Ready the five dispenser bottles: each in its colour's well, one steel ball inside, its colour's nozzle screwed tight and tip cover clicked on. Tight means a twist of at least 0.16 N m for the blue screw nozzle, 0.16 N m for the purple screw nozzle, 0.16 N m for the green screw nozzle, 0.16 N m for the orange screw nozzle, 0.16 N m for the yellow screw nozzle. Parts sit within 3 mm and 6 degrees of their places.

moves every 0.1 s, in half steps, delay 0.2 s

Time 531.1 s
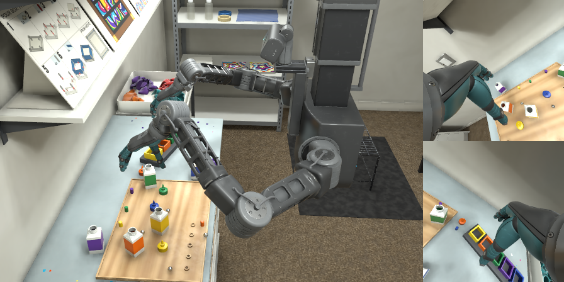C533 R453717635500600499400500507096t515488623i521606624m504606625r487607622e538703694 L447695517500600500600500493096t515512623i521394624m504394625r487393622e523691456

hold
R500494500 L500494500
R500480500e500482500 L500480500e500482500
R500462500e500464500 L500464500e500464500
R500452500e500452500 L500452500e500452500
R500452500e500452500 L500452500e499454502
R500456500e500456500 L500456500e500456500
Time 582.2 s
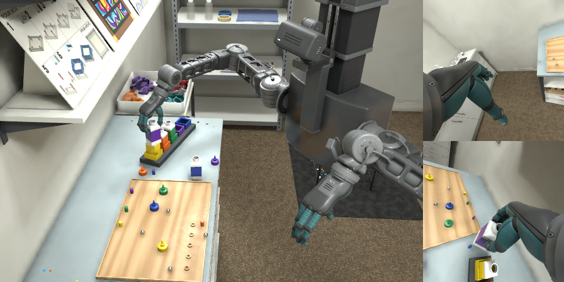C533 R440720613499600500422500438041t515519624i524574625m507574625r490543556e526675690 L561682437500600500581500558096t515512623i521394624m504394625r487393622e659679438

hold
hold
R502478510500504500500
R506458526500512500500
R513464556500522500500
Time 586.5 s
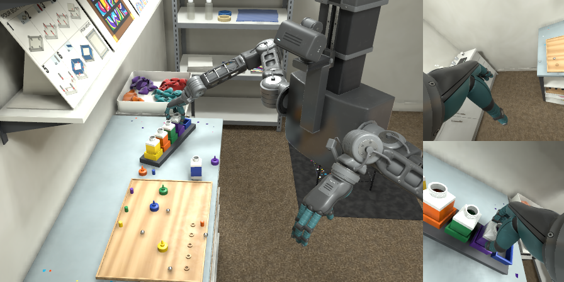C533 R456753686499600501409499541041t515519624i524574625m507574625r490543556e562673697 L561682436500600500581500558096t515512623i521394624m504394625r487393622e659679438

R500496500t500499500i500501500m500501500
R500492500t500497500i500503500m500503500
R500470500t500495500i500505500m500505500
R501444498500498500500t500491500i500509500m500508500r500498504
R505422487500490500500t500493500i500506500r500497506e524482495
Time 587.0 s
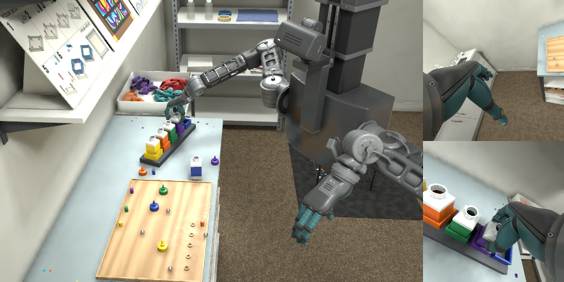C533 R456752686499600501409499541046t515516624i524577625m506577626r490543556e562672697 L561682436500600500581500558096t515512623i521394624m504394625r487393622e659679438

R510418472500478500500t500496500r500497507e531480494
R513440458500470500500i500501500r500499506e526486494
R515470450501464498500
R516490446500460500500r500501502
R518498447500460500500r500501501
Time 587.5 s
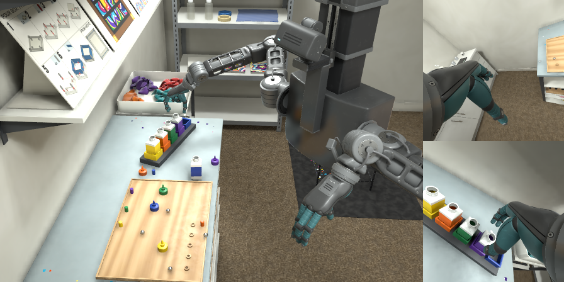C533 R458735679499600502403499525060t515509624i524584625m507584625r490539564e569668696 L561682436500600500581500558096t515512623i521394624m504394625r487393622e659679438

R518502447498460499500t500501500
R516502446498460499500
R515502448500462500500e504508500
R516502446501462498500e499512502
R516502446499460497500
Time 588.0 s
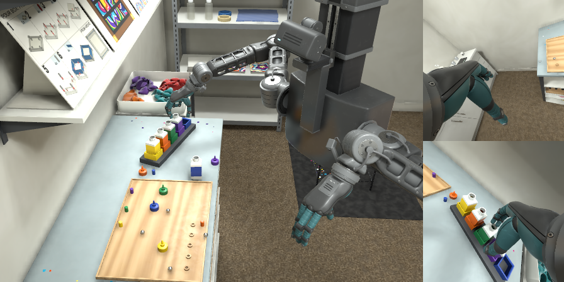C533 R463734665499600501401499489060t515509624i524584625m507584625r490540566e572666695 L561682436500600500581500558096t515512623i521394624m504394625r487393622e659679438

R516502446498460499500
R518504447500460500500
R518504447500460500500
R516502446500460500500
R516502446498462499500
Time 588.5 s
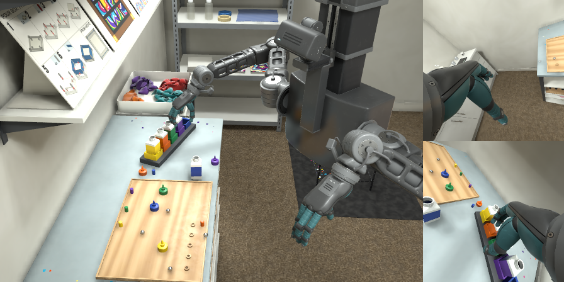C533 R468735652499600501411500455060t515509624i524584625m507584625r490540566e572669695 L561682436500600500581500558096t515512623i521394624m504394625r487393622e659678438

R516502446499462497500e482522506
R517504449501460498500e476526505
R516502446500460500500
R516502446498462499500
R516504446498462499500
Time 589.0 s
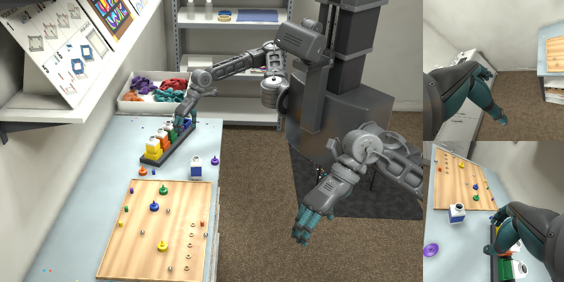C533 R473735638499600501432500426060t515509624i524584625m507584625r490540566e567674696 L561682436500600500581500558096t515512623i521394624m504394625r487393622e659679438

R516502446500460500500
R516502446500460500500
R518504447501460498500
R518504447500462500500
R516504446500462500500
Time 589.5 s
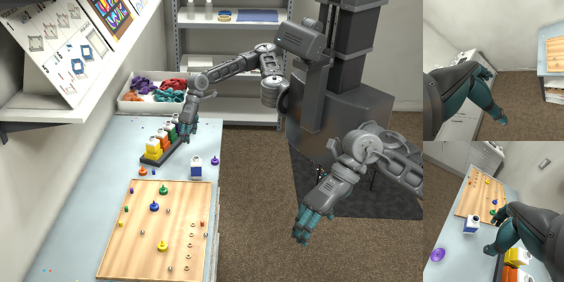C533 R477736624499600500462500407060t515509624i524584625m507584625r490540566e559677697 L561682436500600500581500558096t515512623i521394624m504394625r487393622e659679438

R516506446498462499500
R515510450498462499500
R513518460500470500500
R507526473500480500500e462512493
R504520486500490500500e482508497
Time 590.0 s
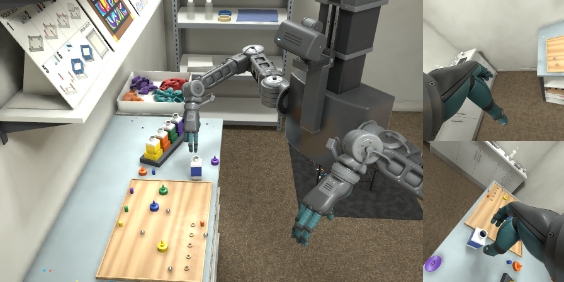C533 R482738610500600500496500400060t515509624i524584625m507584625r490540566e546679696 L561682436500600500581500558096t515512623i521394624m504394625r487393622e659679438

R502508494500496500500
hold
R500502500
hold
R500500500
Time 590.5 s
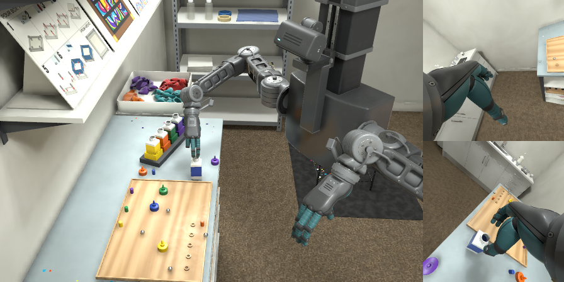C533 R483741608500600500503500400060t515509624i524584625m507584625r490540566e541680695 L561682436500600500581500558096t515512623i521394624m504394625r487393622e659679438

hold
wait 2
R502522501
R504546500500502500500
R504560500
R502562501
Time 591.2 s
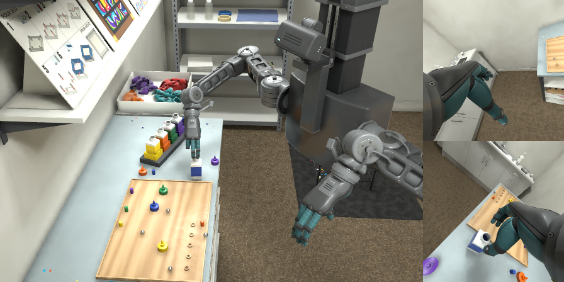C533 R483744608500600500502500400060t515509624i524584625m507584625r490540566e541680695 L561682436500600500581500558096t515512623i521394624m504394625r487393622e659679438

R500558500
R498550499500500500500t500506500i500494500m500494500
R500530500t500512500i500488500m500488500
R500514500t500512500i500488500m500488500
Rt500510500i500495500m500494500
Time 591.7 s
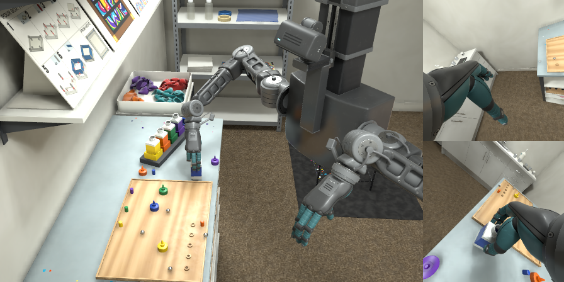C533 R484759608500600500501500400053t515512624i524581625m506581626r490540566e536679694 L561682436500600500581500558096t515512623i521394624m504394625r487393622e659679438

Rt500500499m500499500
Rt500505499i499497499m500497499r500500499
Rt501509498i499495499m500495498r500500497
Rt501512498i499495499m500494498
Rt501512498i499494499m499494498r500500497
Rr500500497
hold
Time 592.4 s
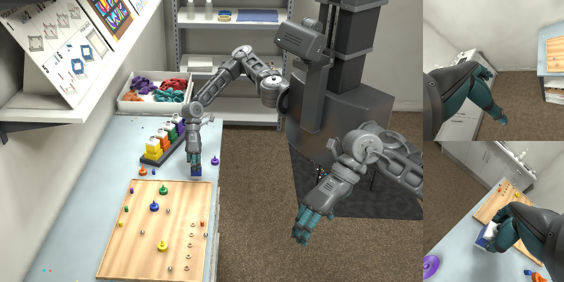C533 R483760608500600500501500400041t515518624i524574625m507574625r490541563e536679694 L561682436500600500581500558096t515512623i521394624m504394625r487393622e659679438

Ri500494499r500500497
hold
R499496502r500501497
R500472506500504500500e518506503
R497448516500510500500
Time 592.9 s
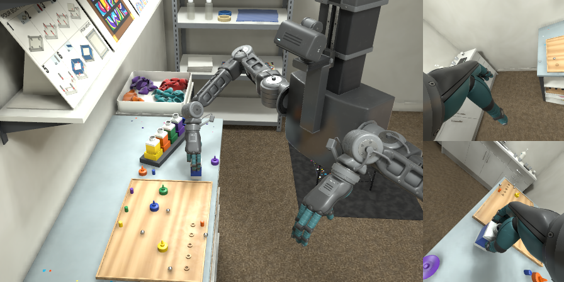C533 R483760608500600500501500400041t515518624i524574625m506574625r490541559e536679694 L561682436500600500581500558096t515512623i521394624m504394625r487393622e659679438

R493440536500522500500r500501499
R490446554500532500500
R488456564500538500500
R487464566500540500500
R487470566500540500500
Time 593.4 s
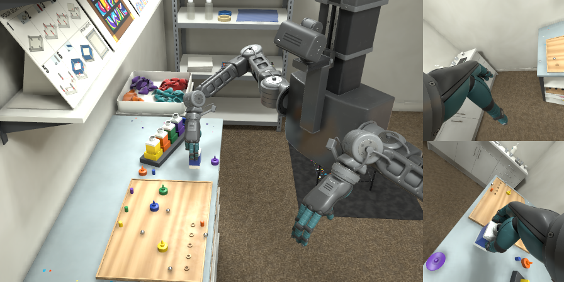C533 R482748615500600500487500401041t515518624i524574625m506574625r490542557e547678696 L561682436500600500581500558096t515512623i521394624m504394625r487393622e659679438

R487472566500540500500
R489470567500540500500e562492496
R488470569500540500500e559494494
R487470566500540500500t499512498r499501499
R487470566500540500500
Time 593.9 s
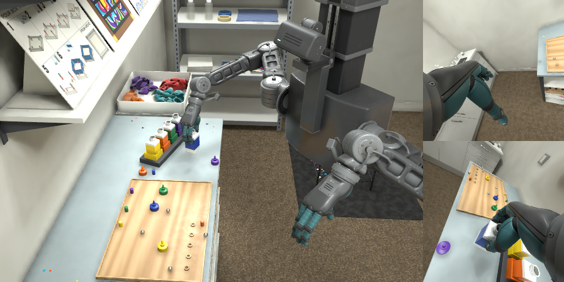C533 R478740632500600500453500412041t515518624i524574625m506574625r490542556e564675697 L561682436500600500581500558096t515512623i521394624m504394625r487393622e659679438

R487470566500540500500
R487470566500540500500
R487470566500540500500
R487470566500538500500
R490474559500534500500t502511499m500494499e520492493
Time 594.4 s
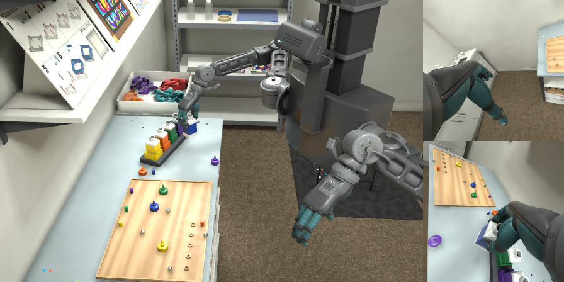C533 R475732649500600500424500435041t514518624i524574625m506574625r489543556e576671695 L561682436500600500581500558096t515512623i521394624m504394625r487393622e659679438

R490478550500530500500e521550502
R491480546502530501500e513618505 Le503496499
R488482554500534500500e498652499
R489482563500538500500e486626492
R487484566501538498500e487568495
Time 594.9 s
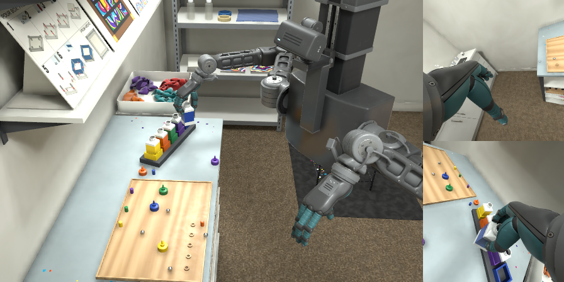C533 R472726664500600500408500460041t515518624i524574625m506574625r489543555e581679694 L561682436500600500581500558096t515512623i521394624m504394625r487393622e659679438

R489486567503540499500e492516499
R487490566502540501500
R487494566502540501500
R487498566500540500500
R487500566500540500500
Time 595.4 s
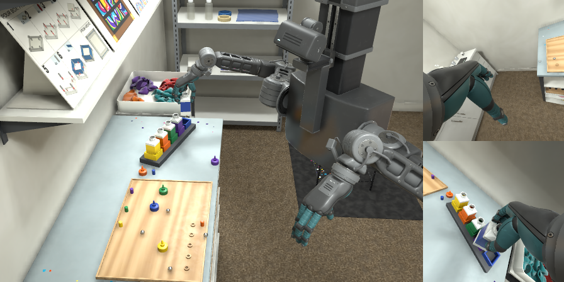C533 R468722681500600500400500495041t515518624i524574625m506574625r489543555e579696693 L561682436500600500581500558096t515512623i521394624m504394625r487393622e659679438

R487508566500540500500e488496503
R489522563502538501500
R490554550502530501500
R493580536501522498500
R497582518500512500500e502520496
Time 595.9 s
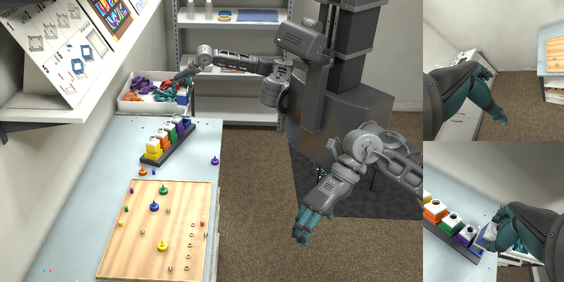C533 R464723698500600500405500530041t515518624i524574625m506574625r489543555e577693694 L561682436500600500581500558096t515512623i521394624m504394625r487393622e659679438

R500564506e504520495
R500536500e503512497
R500514500
hold
hold
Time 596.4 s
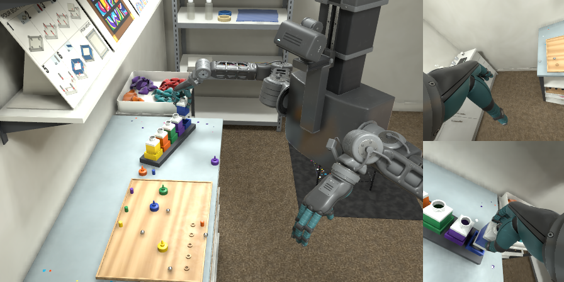C533 R464740703500600500408500540041t515518624i524574625m506574625r489543555e577697694 L561682436500600500581500558096t515512623i521394624m504394625r487393622e659679438

R500500500
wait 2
R500502500
R498514499501500498500t500512498
R498526499
R498530499503502499500
R498530499
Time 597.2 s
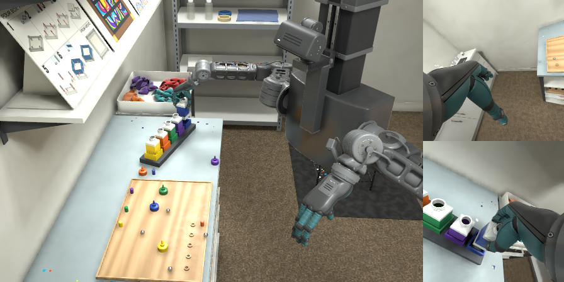C533 R463742703500600500408500540041t515518624i524574625m506574625r489543555e577697694 L561682436500600500581500558096t515512623i521394624m504394625r487393622e659679438

R498528499
R499528502e497496501
R500528500e497488503
R500526500e498484504
R500516500
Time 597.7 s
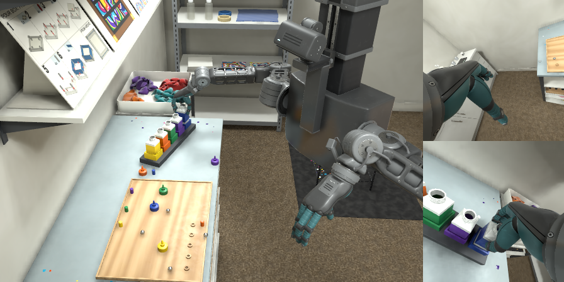C533 R463750703501600501409500540041t514518624i524574625m506574625r489543555e576697694 L561682436500600500581500558096t515512623i521394624m504394625r487393622e659679438

hold
hold
Rt501509499i499496500m500495499e499490502
R500500500t500503500i500499500m500498500e498480504
R502498501t500499500i500501500m500501500e498478504
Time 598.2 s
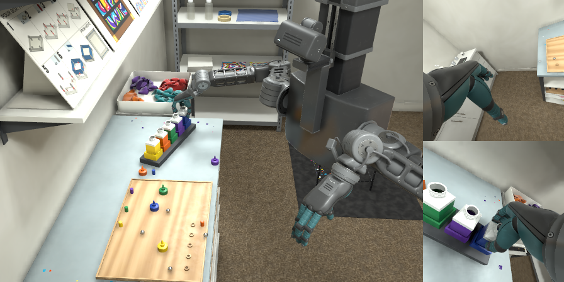C533 R463753702500600501409500541041t514518624i524574625m506574625r489543555e576695694 L561682436500600500581500558096t515512623i521394624m504394625r487393622e659679438

R500492500t500497500i500503500m500503500e498478504
R500470500t500495500i500505500m500505500
R499442497500498500500t501491500i500509500m500510500r500498504
R503418482500492500500t501494500m500508500r501497506
R506412459500484500500t501509500i500493500m500492500r501498510e512478498
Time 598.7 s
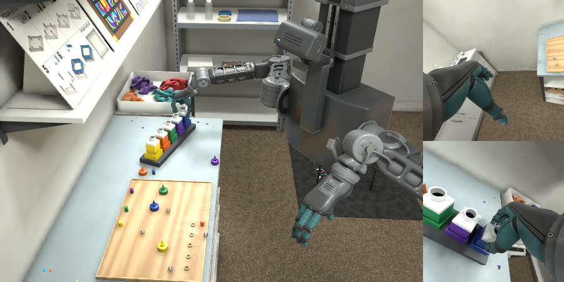C533 R463749702501600501409500540050t514514625i524578625m506578626r489543556e576690695 L561682436500600500581500558096t515512623i521394624m504394625r487393622e659679438

R511438429500474500500t500513500i500488500m500488500e517490496
R514472406498464499500t500513500i500488500m500487500r500500504e517494496
R517496394499460497500t500503499i500499499m500498499e514496497
R515502393499460497500t501507498i500497499m500496498r500500498e507504499
R513504393498460499500t500499500i500499500m500498500r500499500
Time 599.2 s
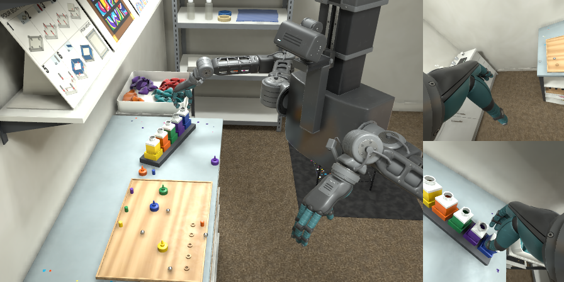C533 R466734686500600501402500520034t515522625i524571626m506571626r490540566e579685694 L561682436500600500581500558096t515512623i521394624m504394625r487393622e659679438

R515508393498460499500t500503500i500496500m500496500r500500499
R515510393498460499500t500506499i499495499m500496499r500500498e492504503
R514510395500460500500t500501500i500499500m501500500r500500501
R513512393498460499500t500501500i500500501m500499500r500500501
R515514393498460499500t500496501i500503501m500502501r500500502e468502508
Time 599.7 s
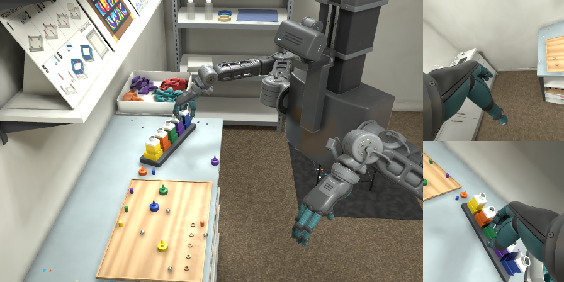C533 R470735659501600501401501484024t515528623i523567624m506566624r490540564e579685694 L561682436500600500581500558096t515512623i521394624m504394625r487393622e659678438

R515514393498460499500t500499500i500501500e459506509
R515512393500460500500t500499501e450504509
R514512395500460500500i500499500e440496509
R514512395498460499500e430500505
R515514393498460499500e422502504
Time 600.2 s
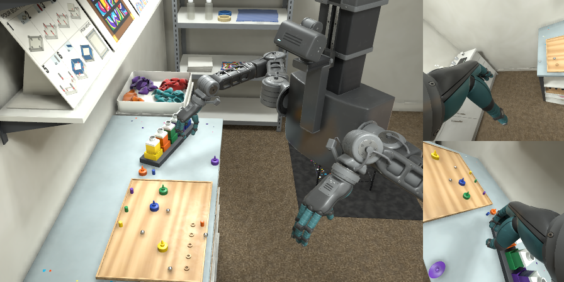C533 R475739631500600502413501450028t515525624i524569625m506568625r490540566e569686696 L561682436500600500581500558096t515512623i521394624m504394625r487393622e659679438

R515512393498460499500e413498500
R515514393500460500500e401500493
R515510393500460500500e396496489
R515512393498460499500e390494477
R515514393498460499500e384492466
